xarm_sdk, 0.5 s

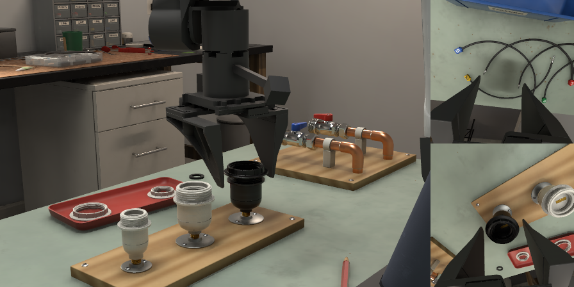R 305 -218 72, 0 0 -100, 30 95 0, 70. L 399 296 113, -4 -1 -100, 6 100 -1, 75. Camera -159 357 288, 65 -73 -24, -75 -66 -2
right.set_servo_cartesian([304.7, -217.9, 71.6, -179.9, 0.2, 162.6])
right.set_gripper_position(793)
left.set_servo_cartesian([398.8, 296.3, 113.3, -179.2, -2.1, 176.4])
left.set_gripper_position(850)

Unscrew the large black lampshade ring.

right.set_servo_cartesian([305.7, -216.4, 72.0, -180.0, 0.1, 99.0])
left.set_servo_cartesian([398.8, 296.2, 113.3, -179.2, -2.1, 176.4])
